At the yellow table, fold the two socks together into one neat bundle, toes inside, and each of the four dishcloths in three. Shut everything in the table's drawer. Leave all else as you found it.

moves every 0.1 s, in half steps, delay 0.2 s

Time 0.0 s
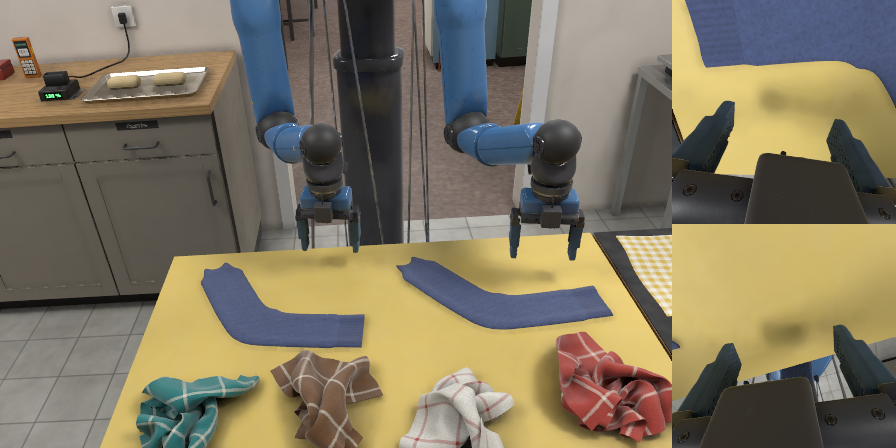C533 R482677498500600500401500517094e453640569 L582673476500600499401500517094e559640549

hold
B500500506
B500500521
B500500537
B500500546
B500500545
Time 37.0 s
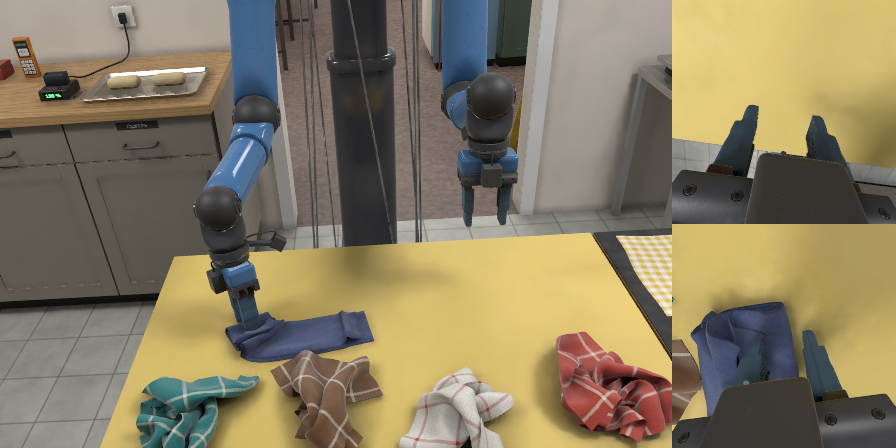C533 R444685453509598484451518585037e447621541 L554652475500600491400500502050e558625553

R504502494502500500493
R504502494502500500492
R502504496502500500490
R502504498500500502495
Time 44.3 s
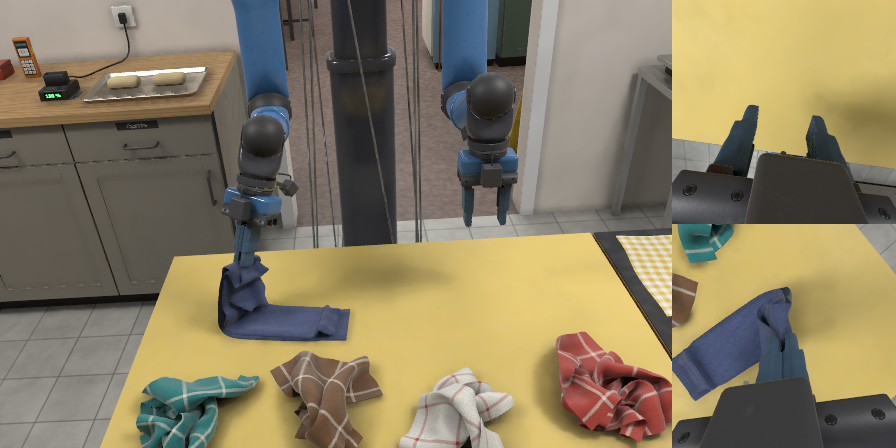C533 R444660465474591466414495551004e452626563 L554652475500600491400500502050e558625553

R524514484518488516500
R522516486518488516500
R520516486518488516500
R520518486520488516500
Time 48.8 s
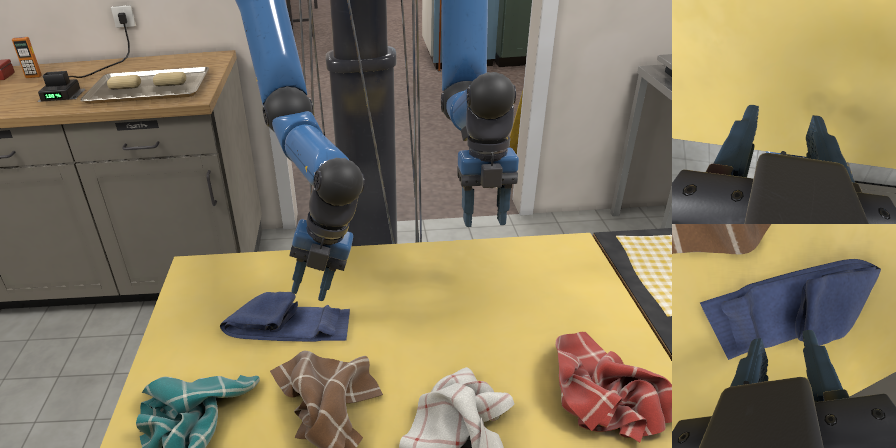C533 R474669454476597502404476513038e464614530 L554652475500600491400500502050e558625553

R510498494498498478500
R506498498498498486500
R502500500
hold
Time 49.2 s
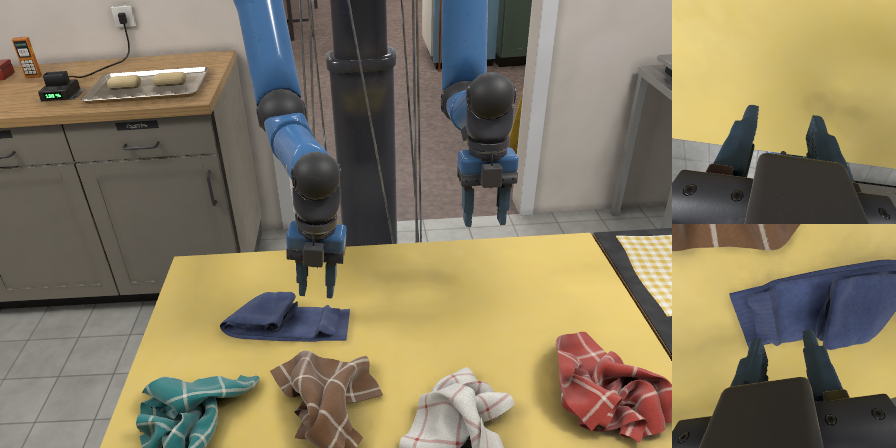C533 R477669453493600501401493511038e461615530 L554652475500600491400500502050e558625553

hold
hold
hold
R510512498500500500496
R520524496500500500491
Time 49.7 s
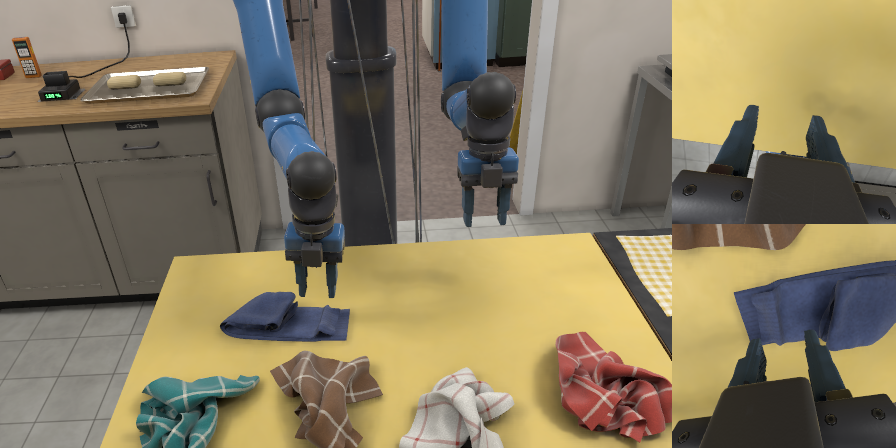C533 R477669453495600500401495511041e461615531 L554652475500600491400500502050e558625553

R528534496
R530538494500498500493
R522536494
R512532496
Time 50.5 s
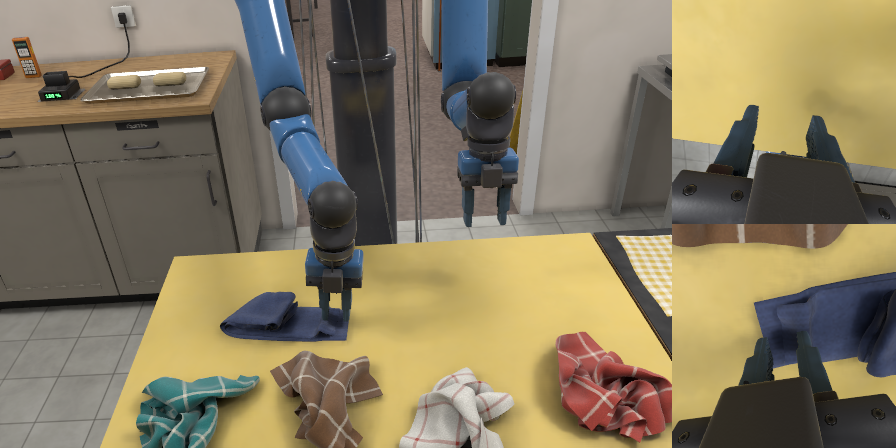C533 R484682452495600501401495510027e464613528 L554652475500600491400500502050e558625553

R500512500
R500508500
hold
hold
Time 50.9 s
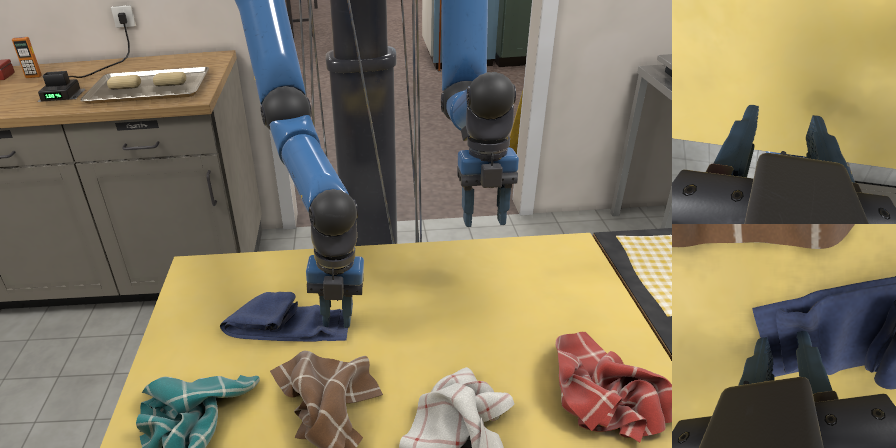C533 R484686452495600500401495510027e464613527 L554652475500600491400500502050e558625553

R496504502500500500496
R492504502500500500491
R492502502
R492502502500500500487
R492504502
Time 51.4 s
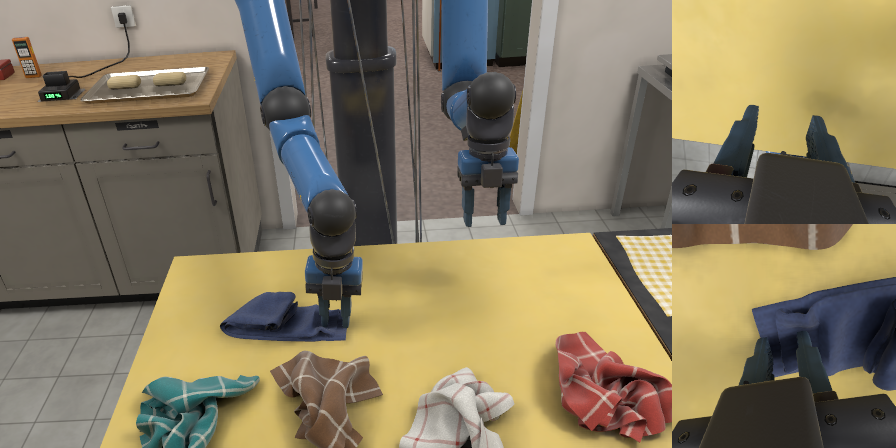C533 R484686452495600500401495510026e464613527 L554652475500600491400500502050e558625553

R494504502
hold
hold
R498502502502500500495
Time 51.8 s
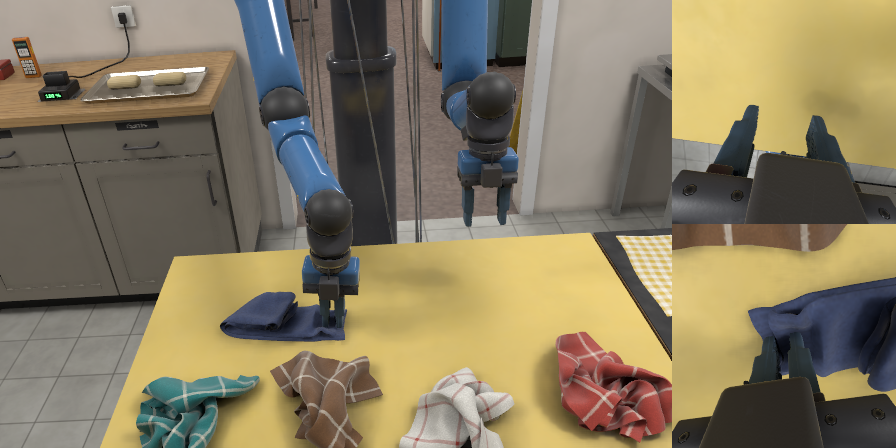C533 R483686452495600500401495510014e464613528 L554652475500600491400500502050e558625553

R496502502
R498504502
hold
R498504502500500500497
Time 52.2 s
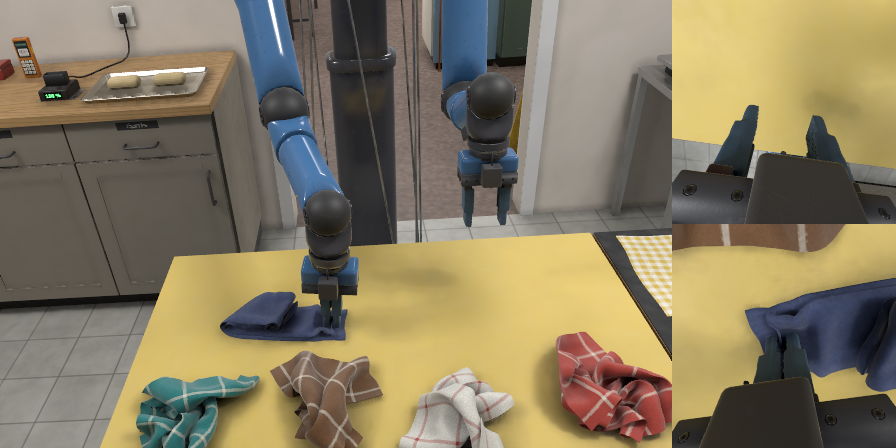C533 R482686452495600500401495510007e463613527 L554652475500600491400500502050e558625553

hold
R500504502500500500505
hold
R500504502502500500495
hold
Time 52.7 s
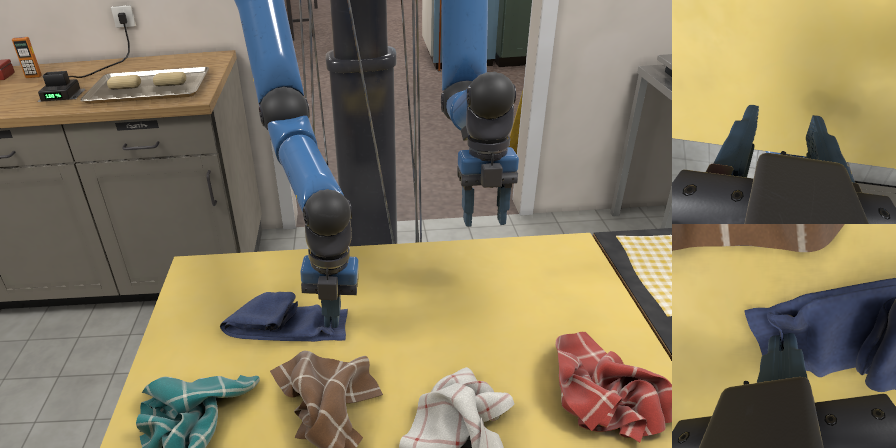C533 R482686452495600500401495510003e463613528 L554652475500600491400500502050e558625553

hold
hold
R498504502500500500500
hold
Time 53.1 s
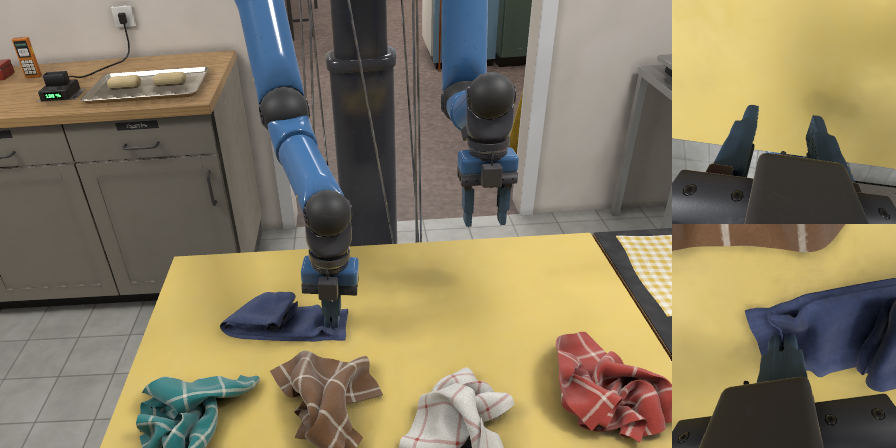C533 R482686452495600500401495510002e463613527 L554652475500600491400500502050e558625553

hold
hold
R498492502
R498480502500500498500
R496468502500500496500
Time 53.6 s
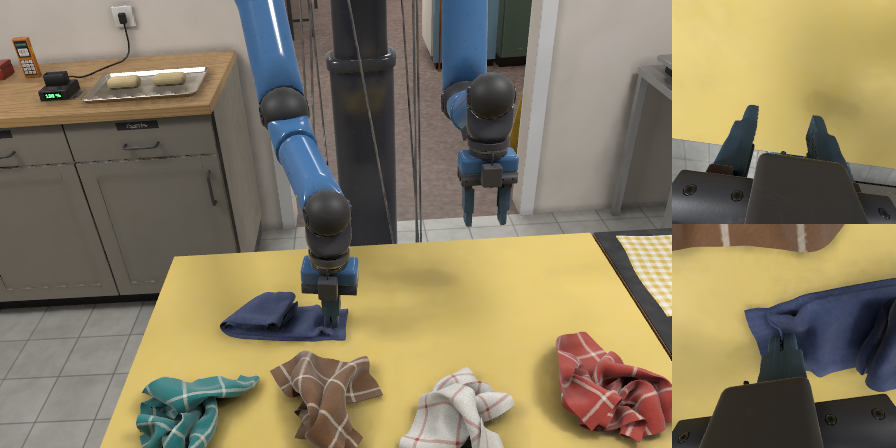C533 R482685452495600500401495510002e463613528 L554652475500600491400500502050e558625553

R492462502500500494500
R488460502500500490500
R482462502498502486500
R476464504498502480500
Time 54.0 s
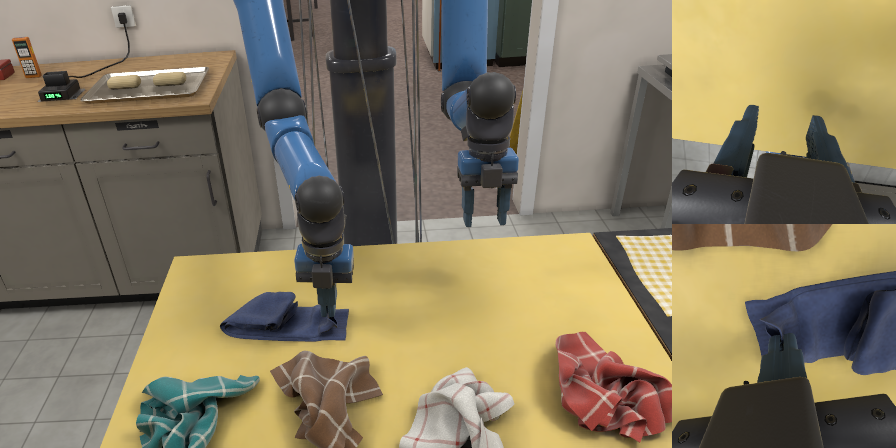C533 R481678452499600500401499510002e462615529 L554652475500600491400500502050e558625553

R468466504498502476500
R466476504498504472500
R464486504498504472500
R462492504496504472500
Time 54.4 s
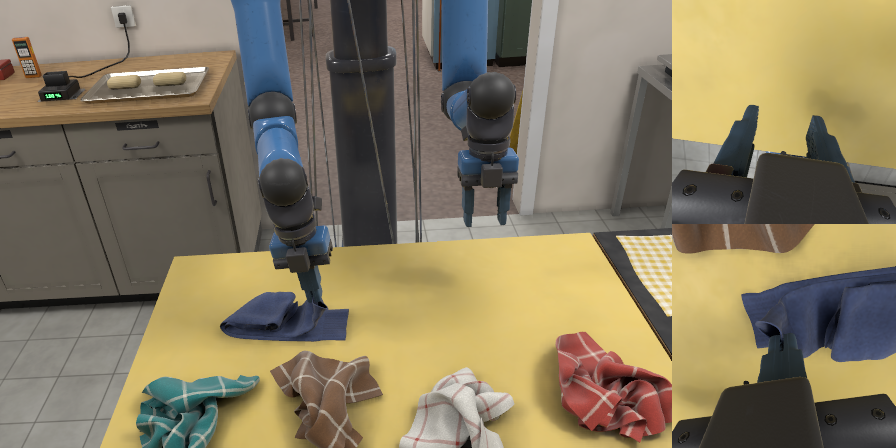C533 R475670453515599498402515512002e457617533 L554652475500600491400500502050e558625553

R462498504496504470500
R462500504496504468500
R462500506496504468500
R464506506496504470500
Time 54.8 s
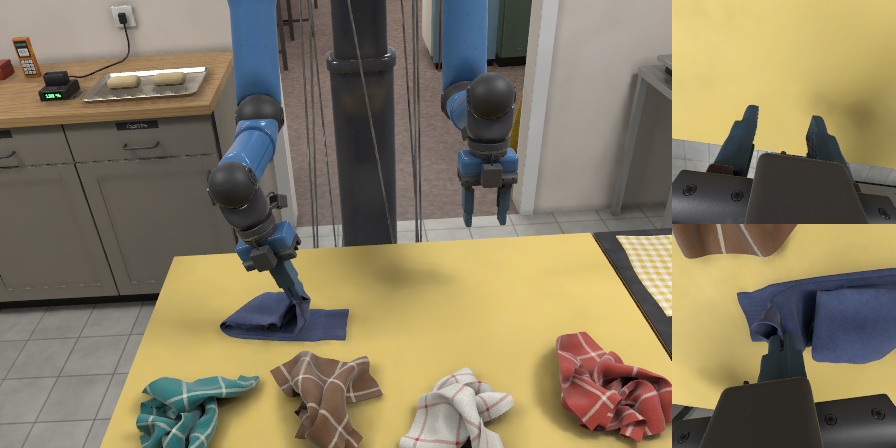C533 R465669454540591494410541514002e448619537 L554652475500600491400500502050e558625553

R466512504494502470500
R468524502494502470500
R470530502496502470500
R476526502496502476500
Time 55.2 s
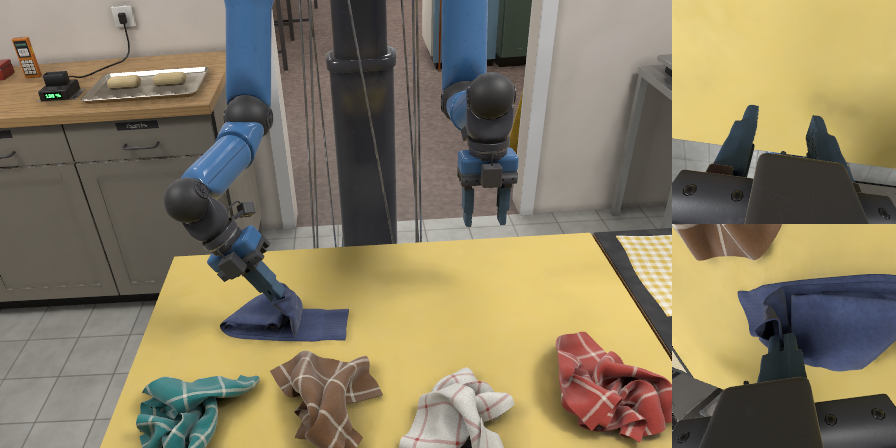C533 R458672455560579489422561514002e442619539 L554652475500600491400500502050e558625553

R482518504496502486500
R492510502498500494500
R498502500500500498500
hold
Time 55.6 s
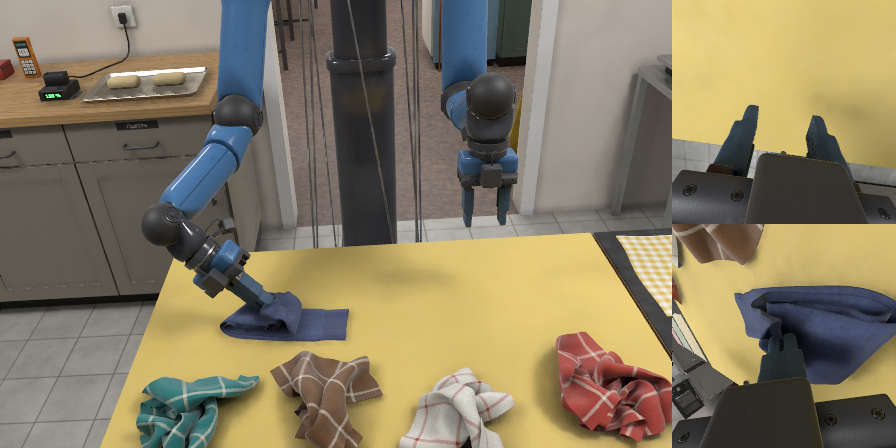C533 R454677455570570487431571513002e438618537 L554652475500600491400500502050e558625553

hold
R494504504
R488508506
R484508506
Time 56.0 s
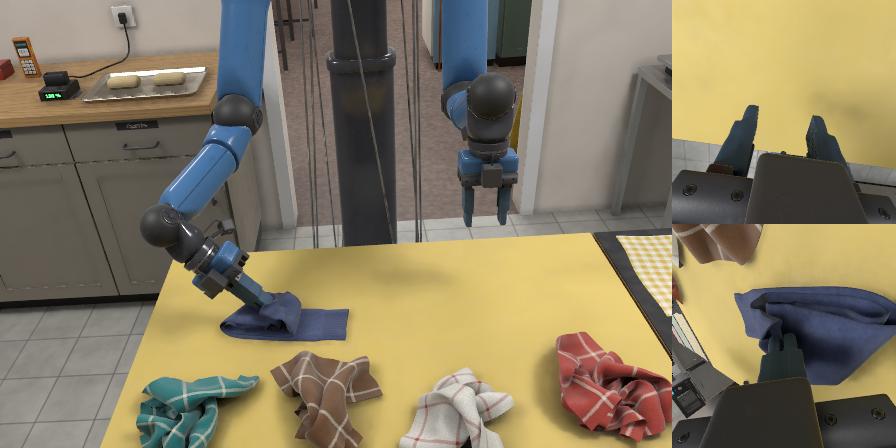C533 R454677455570570487431571513002e438618537 L554652475500600491400500502050e558625553

R484506504
R492504504
hold
R500500500
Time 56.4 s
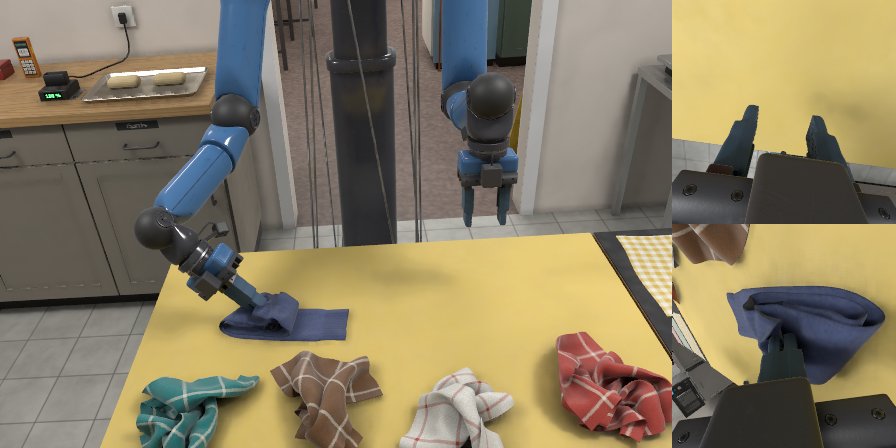C533 R450678456570570487431571513002e437618537 L554652475500600491400500502050e558625553

hold
hold
R500500500500500500510
R500498500500500500505
R500498500500500500512
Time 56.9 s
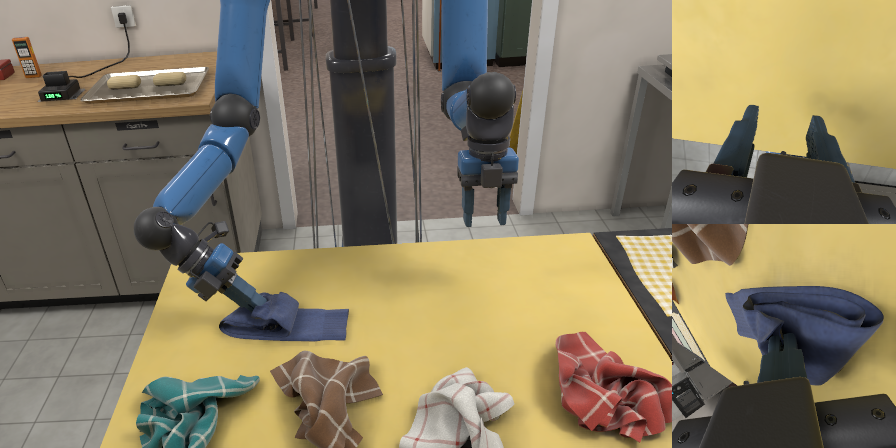C533 R450679456570570487431571513002e437618537 L554652475500600491400500502050e558625553

R498496502
R494494502500500500512
R492490500
R488486500500500504510
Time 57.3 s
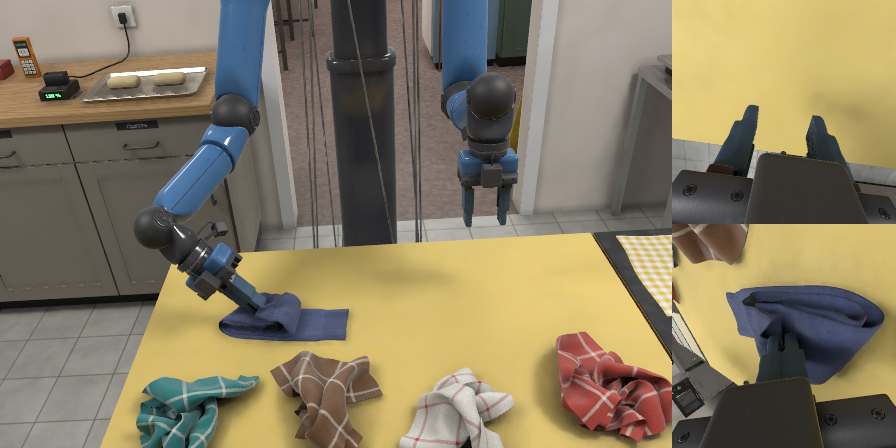C533 R450678457570570487431571513014e437618537 L554652475500600491400500502050e558625553

R482480500502500510500
R478474500504500516500
R486472500504498520500
R498474500504498522500
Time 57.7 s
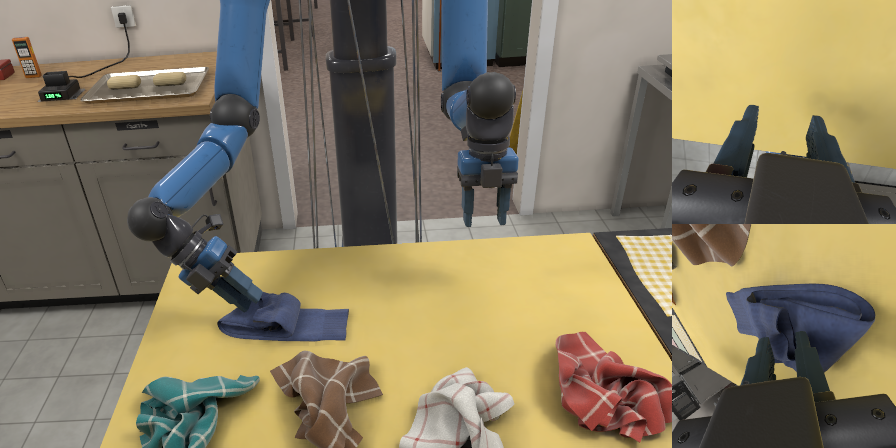C533 R446673456564575488426566514024e437618538 L554652475500600491400500502050e558625553

R516478498504498524500
R530480496504498528503
R542482496506496532500
R550482494506494532500
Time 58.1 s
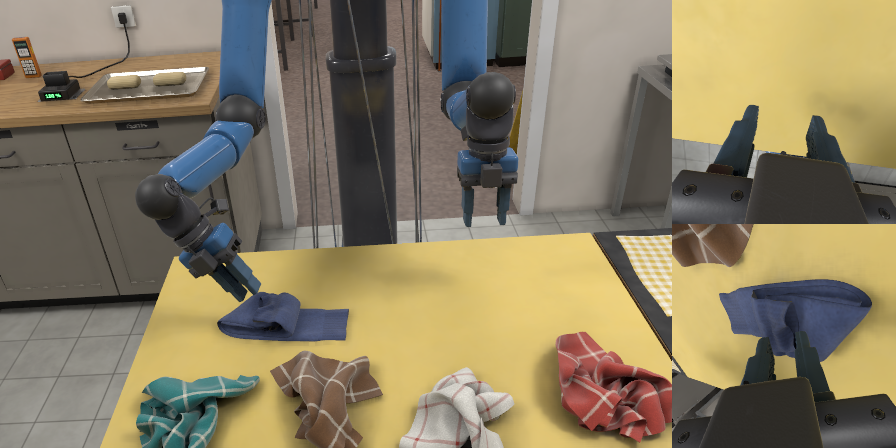C533 R449668456549587491415550515024e441619538 L554652475500600491400500502050e558625553

R554486494504494530500
R554492494504496528500
R552500494504498526500
R552506494502498524500
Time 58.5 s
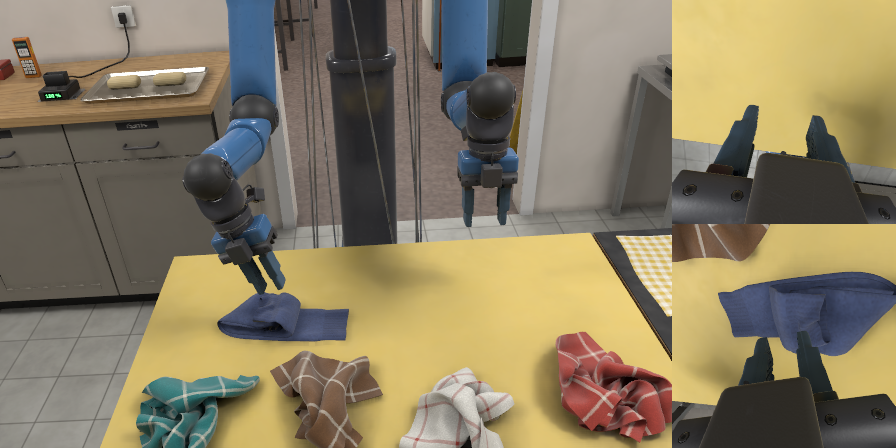C533 R460666455527596496405528513027e448619536 L554652475500600491400500502050e558625553

R554512494502496520500
R556518494502496518500
R558524494502498518500
R558526494502498518500
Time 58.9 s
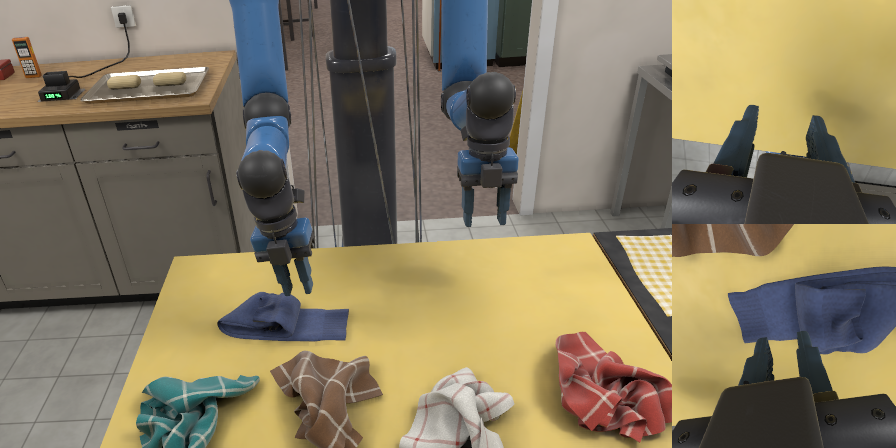C533 R472668453511599499401511511027e456617533 L554652475500600491400500502050e558625553

R548524494500498512500
R534518496500500508500
R516510500
R504502500
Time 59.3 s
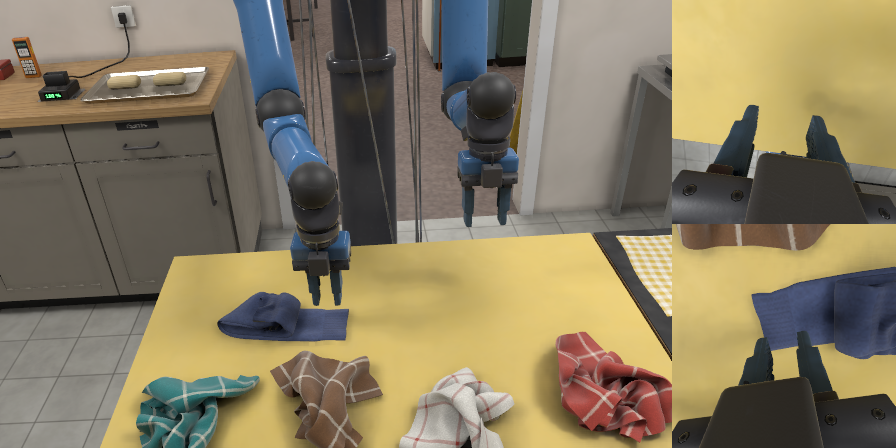C533 R483674452500600500401500510027e462614529 L554652475500600491400500502050e558625553

hold
hold
R502510500500500500497
R506520500500502500496
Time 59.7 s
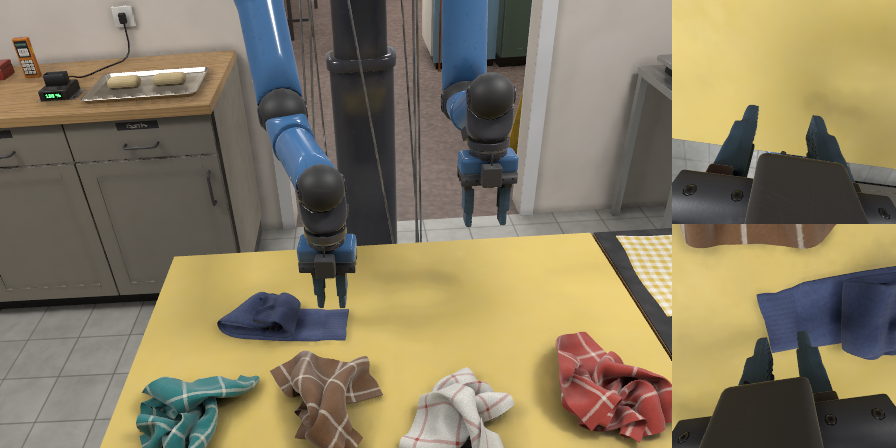C533 R483674452500600500401500510027e462614529 L554652475500600491400500502050e558625553

R506528500
R506532500
R504530500500502500500
R502526500
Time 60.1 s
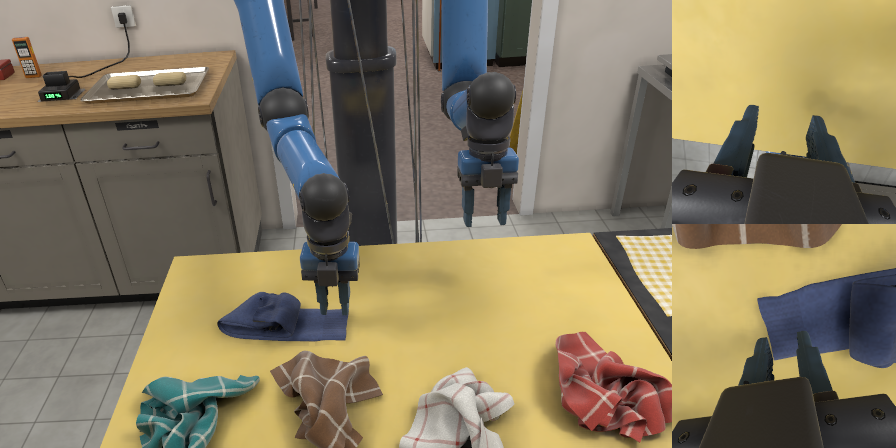C533 R484679452500600500401500511027e463614529 L554652475500600491400500502050e558625553

R502522500
R502518500
R500512500
R500506500
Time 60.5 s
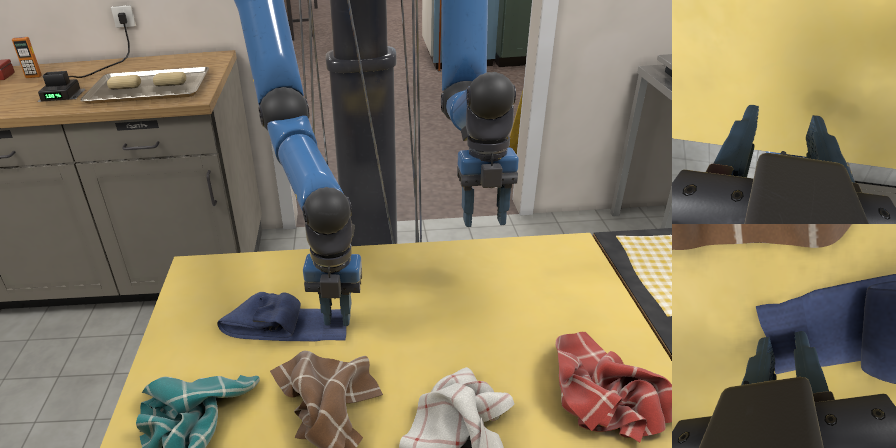C533 R485685451500600500401500512023e463613528 L554652475500600491400500502050e558625553

R500502500498500500497
hold
hold
R496502502502500500495
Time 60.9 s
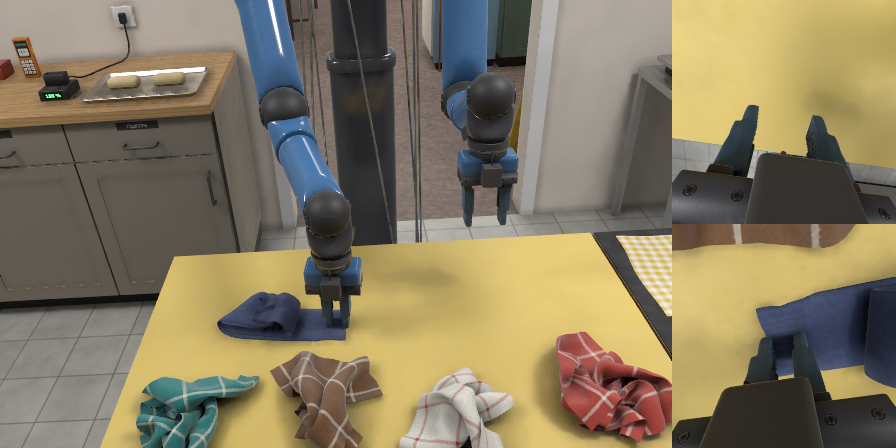C533 R485686451500600499401500512020e463613528 L554652475500600491400500502050e558625553

R494502502502500500490
R492502502
R492502502500500500497
hold
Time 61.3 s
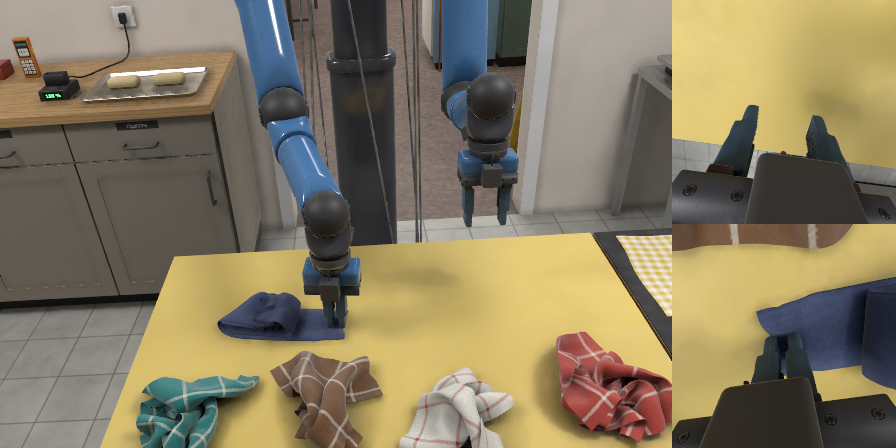C533 R484686452500600500401500512010e463613528 L554652475500600491400500502050e558625553

R496502502500500500504
R496502502500500500497
hold
hold
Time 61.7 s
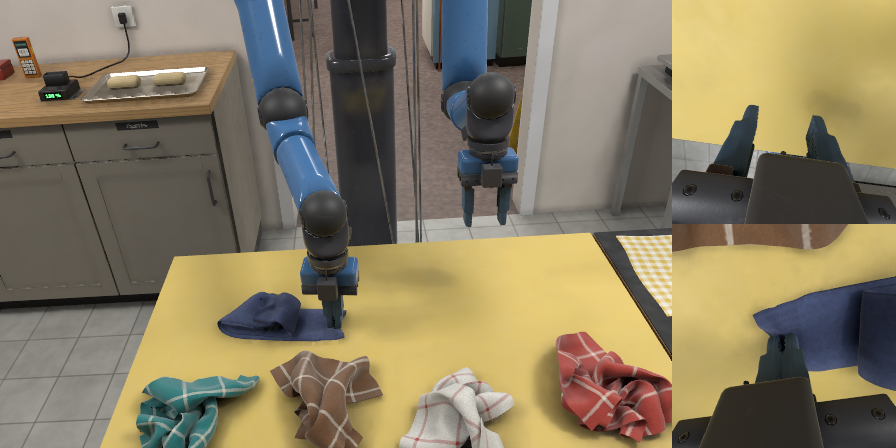C533 R483686452500600500401500512005e463613528 L554652475500600491400500502050e558625553

hold
hold
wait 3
R496492500
R492480502
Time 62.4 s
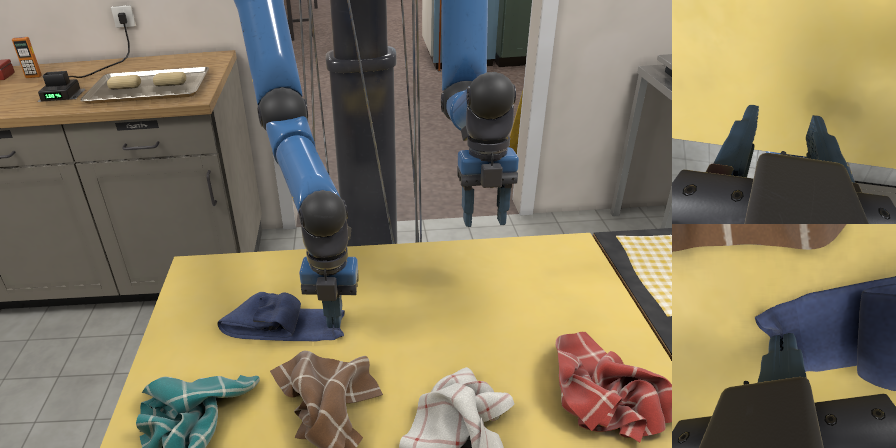C533 R483686452500600500401500512002e463614528 L554652475500600491400500502050e558625553

R492474502
R494474502
R494472502
R492472502
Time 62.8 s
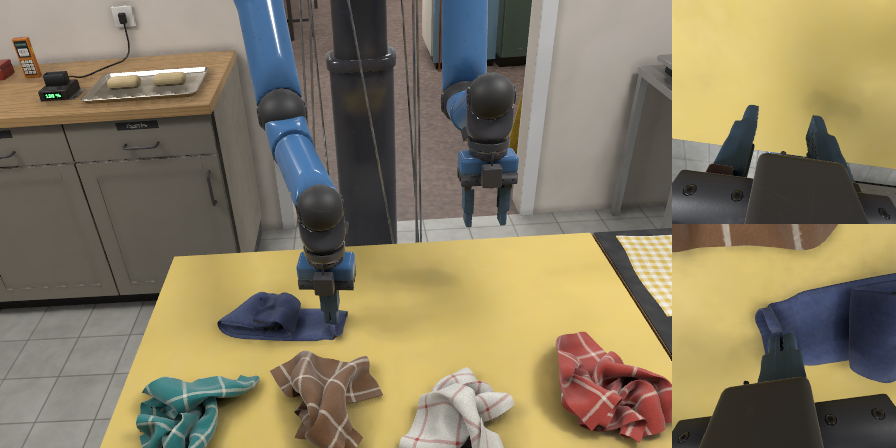C533 R482682452500600500401500512002e462614529 L554652475500600491400500502050e558625553

hold
R498486504
hold
hold
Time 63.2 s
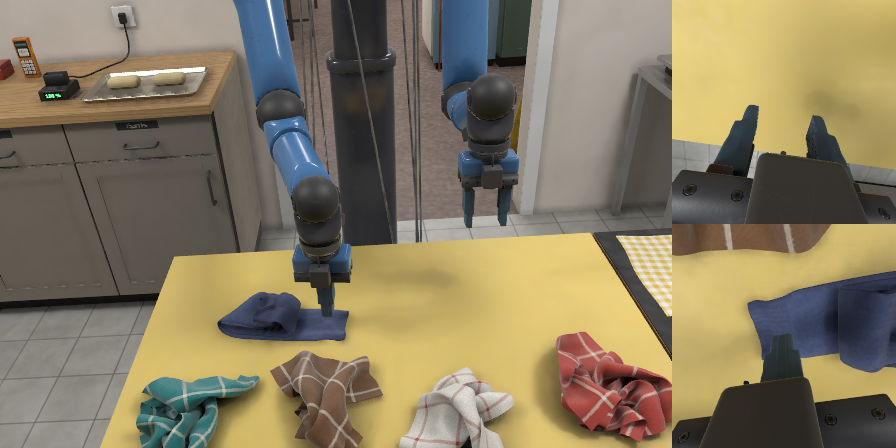C533 R481678452500600500401500512000e461615530 L554652475500600491400500502050e558625553

hold
R504502498500500500508
R506504498500498500517
R510506498
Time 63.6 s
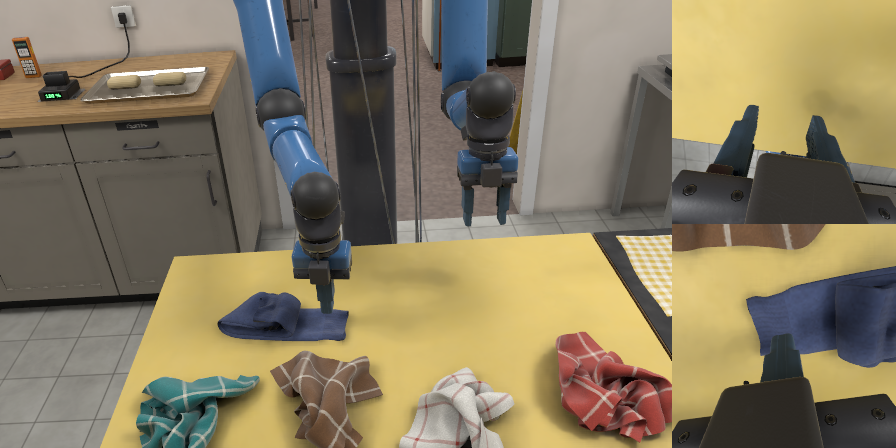C533 R481678452500600500401500512000e461615530 L554652475500600491400500502050e558625554

R510508498500498500527
R510512498
R508514498500500500508
R504514498
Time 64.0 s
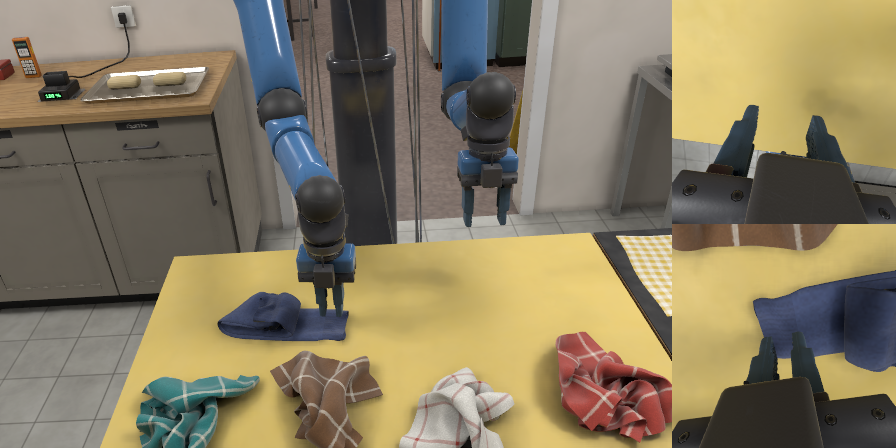C533 R483679452500600500401500511025e462614529 L554652475500600491400500502050e558625553

R502516500
R500518500
R500520500
R500516500
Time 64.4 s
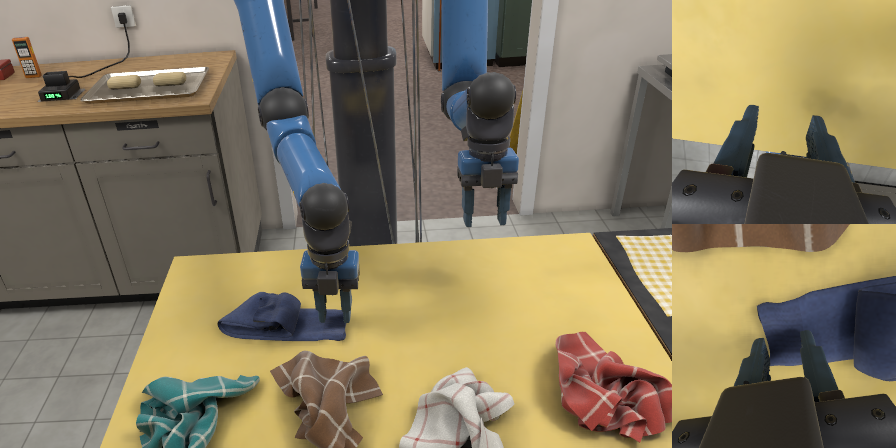C533 R484683451500600500401500511033e463613528 L554652475500600491400500502050e558625553

R500510500
R500506500
hold
hold
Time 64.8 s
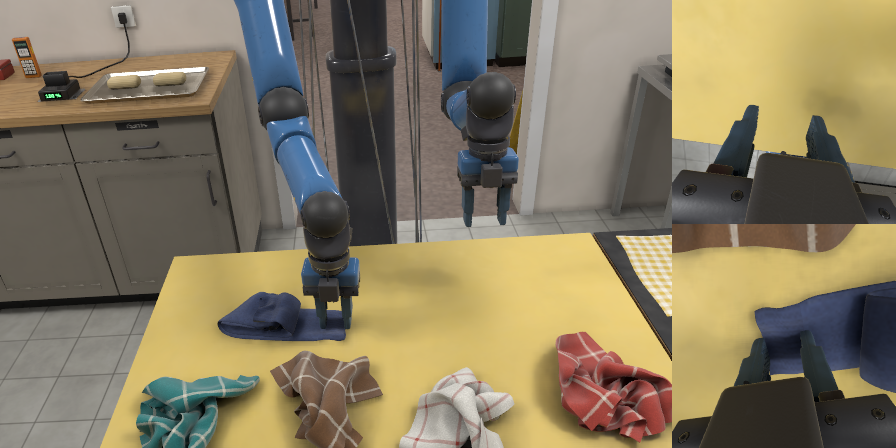C533 R484686451500600500401500511033e463613527 L554652475500600491400500502050e558625553

hold
R496504502500500500494
R494504502500500500490
R492504502502500500490
R492504502502500502490
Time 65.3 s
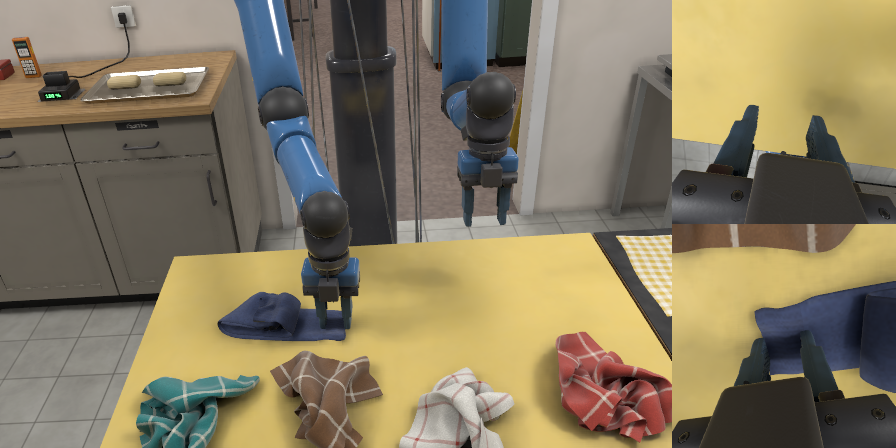C533 R484686451500600500401500511033e463613527 L554652475500600491400500502050e558625553

R492504502500500502500
R492504502
R492504502
R494504502500500500490
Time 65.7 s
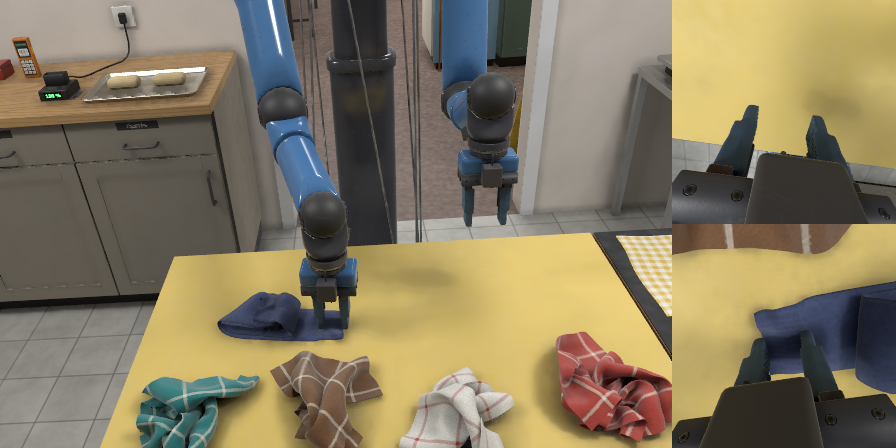C533 R482686451500600500401500511026e462613527 L554652475500600491400500502050e558625553

R494504502
R494504502
hold
R498504502502500500497
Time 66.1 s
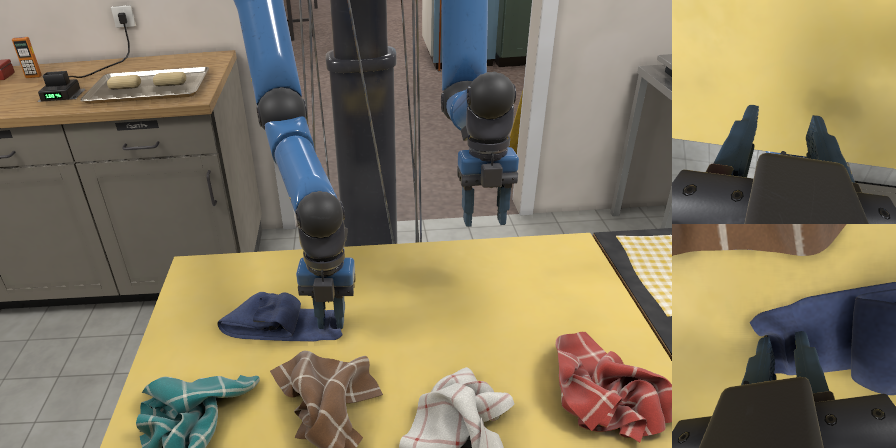C533 R481686451500600500401500511016e462614528 L554652475500600491400500502050e558625553

R498504502502500500494
hold
R498504502500500500503
hold
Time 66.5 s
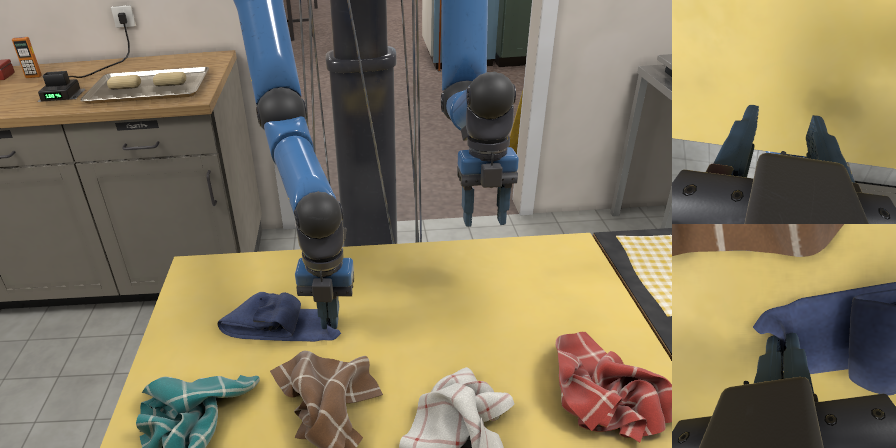C533 R481686451500600500401500511006e462613527 L554652475500600491400500502050e558625553

R498504502500500500497
hold
R498504502500500500497
hold
R500504502500500500503
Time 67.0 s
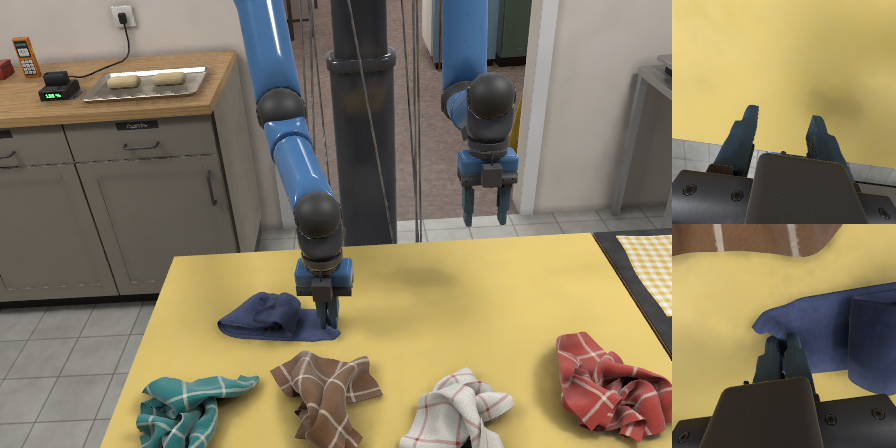C533 R481686451500600500401500511005e462613528 L554652475500600491400500502050e558625553

hold
hold
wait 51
R498496502
R498486502
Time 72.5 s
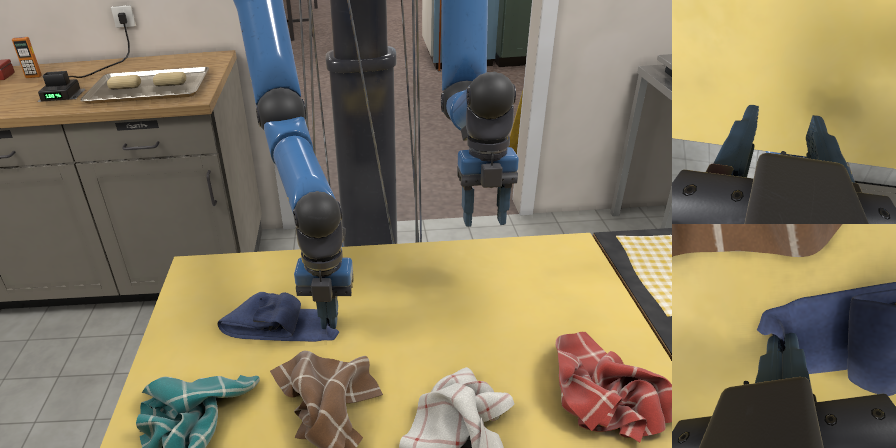C533 R481686451500600500401500511005e462614528 L554652475500600491400500502050e558625553

R496476502
R492468502
R490466504
R488468504500500498495
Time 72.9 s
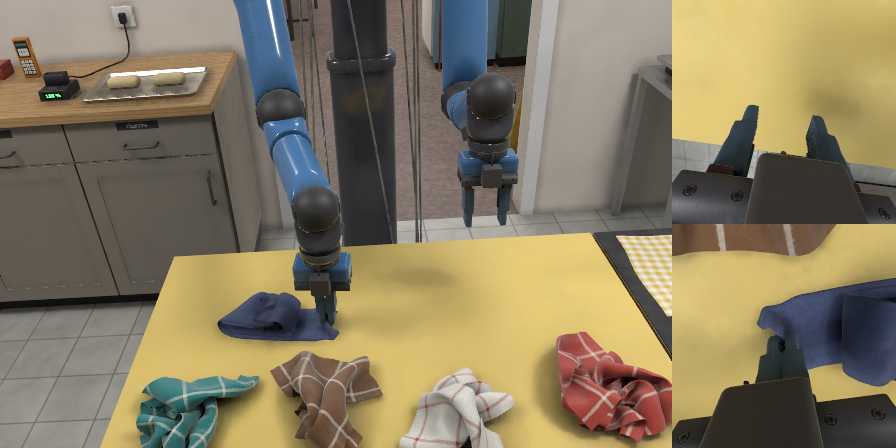C533 R480681451500600500401500511005e461614529 L554652475500600491400500502050e558625553

R482472504500500492500
R476474504500502484500
R474476504498502476500
R470480504496504472500
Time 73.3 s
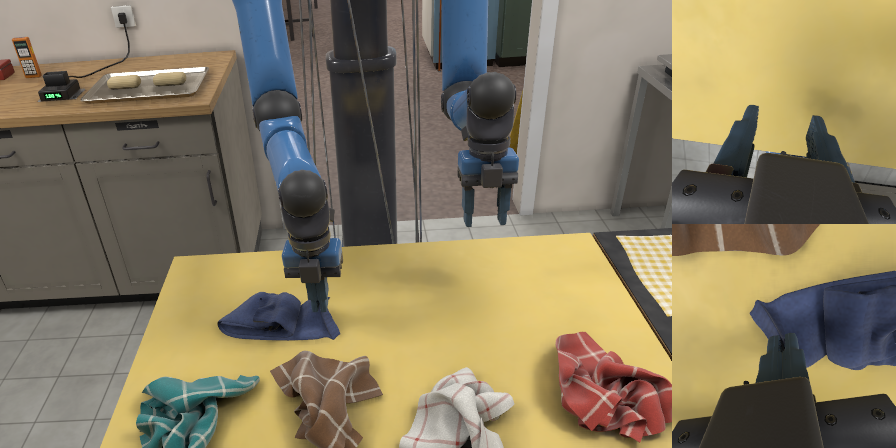C533 R477676452505600499401505511004e459615531 L554652475500600491400500502050e558625553

R468488504496504472500
R468490504498504472500
R466490508498504472500
R462490510496504470500
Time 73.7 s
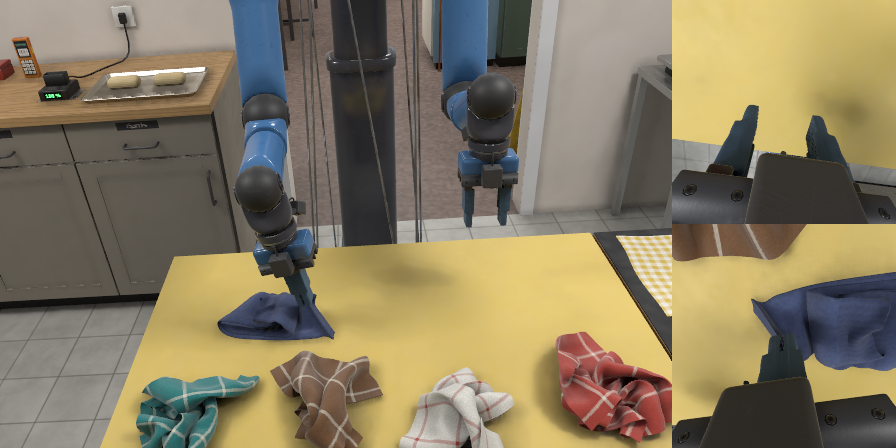C533 R470672452528596495405529514002e452618535 L554652475500600491400500502050e558625553

R460492510496502470500
R460494512498502470500
R460496512498502470500
R460502512496500470500
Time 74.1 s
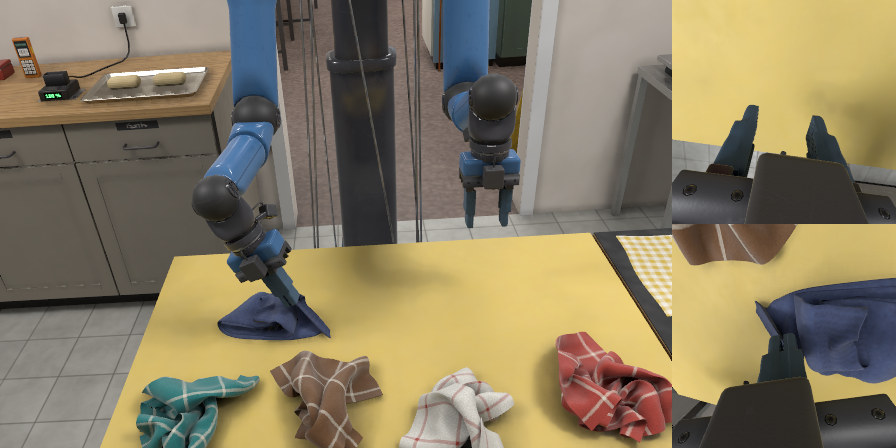C533 R465672453547588491414548514002e447619538 L554652474500600492400500501050e558625553

R462508510496500472500
R464512508498500472500
R468508508498500478500
R474504508498500486500
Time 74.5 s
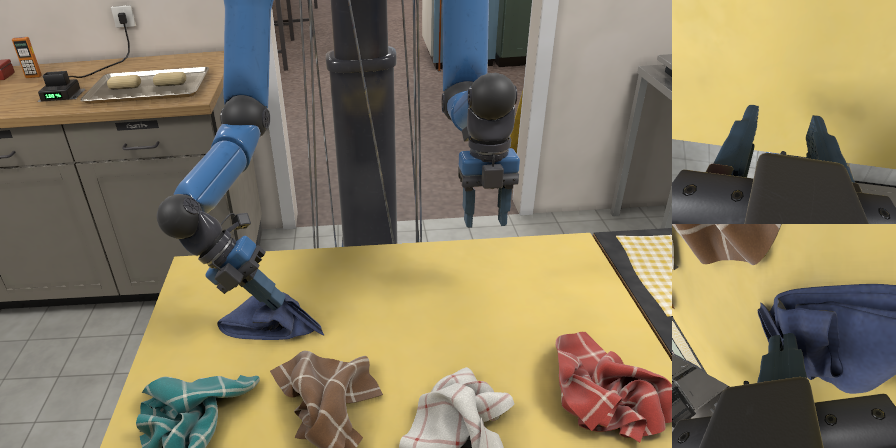C533 R458675454568572487429570513002e440619538 L554652475500600491400500502050e558625553

R480500506
hold
hold
hold
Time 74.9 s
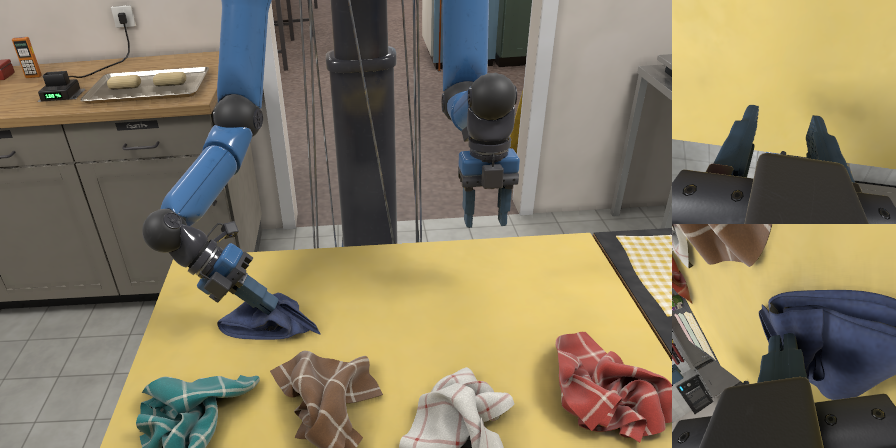C533 R456677454573567485434574513002e438618537 L554652475500600491400500502050e558625553

R488496506502498500500
R490494504500498502500
R496492502500498510500
R502492500500500516500
R510490496500500522500
